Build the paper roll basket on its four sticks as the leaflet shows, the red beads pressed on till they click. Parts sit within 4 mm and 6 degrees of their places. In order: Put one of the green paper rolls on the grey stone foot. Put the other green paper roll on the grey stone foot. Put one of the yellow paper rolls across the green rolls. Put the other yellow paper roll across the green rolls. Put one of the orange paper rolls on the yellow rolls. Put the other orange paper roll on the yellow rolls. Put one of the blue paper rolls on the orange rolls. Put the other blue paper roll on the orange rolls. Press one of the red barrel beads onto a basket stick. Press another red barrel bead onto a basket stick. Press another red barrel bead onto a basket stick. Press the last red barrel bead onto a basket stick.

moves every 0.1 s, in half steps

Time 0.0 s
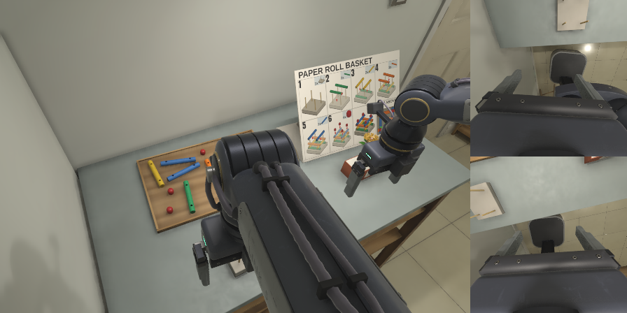C547 R579631356500600500594500534110e634541310 L506615302500600500594500534110e527539228

R501498498 L501498498
B501501496
B502503487
R503500499 L503500499 B504505474
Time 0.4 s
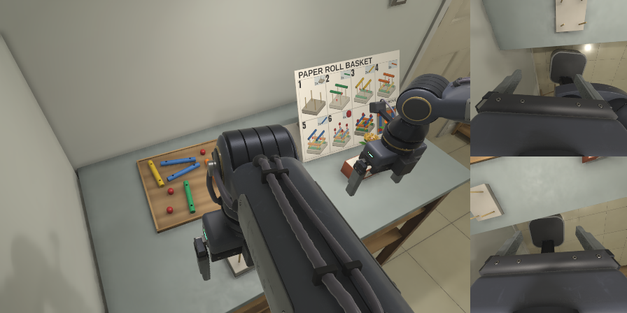C547 R581631357500600500595500532110e634541310 L507615304500600500595500532110e526539230

B507507461
B509510449
B510512438
B512513431
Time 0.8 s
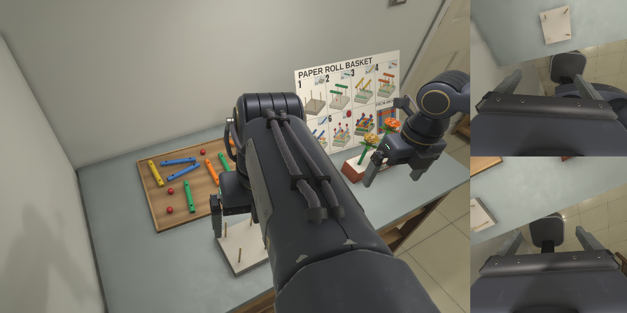C547 R594632361500600500599500516110e638541307 L512616321500600500599500516110e519539243

B513513427
B514514422
B513514424
B513515424
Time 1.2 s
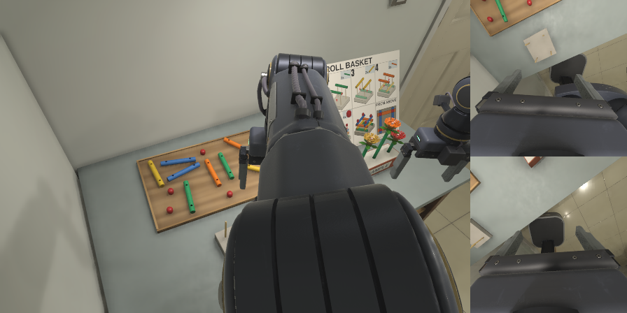C547 R612632365500600500600500494110e643541301 L523616344500600500600500494110e513539266

B512513431
B511512436
B509510446
B507508458
